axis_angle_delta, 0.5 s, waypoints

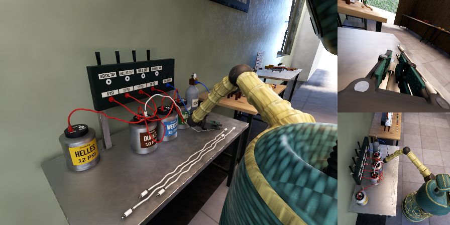R 684 -727 36, -40 -86 -31, -91 42 0, 20. Base. Camera 81 315 638, 69 -61 -39, -66 -75 0

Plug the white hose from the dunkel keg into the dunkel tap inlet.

position: 0.0 0.0 -0.8; rotation: -0.01 -0.57 0.82 0.1; gripper: 2.9
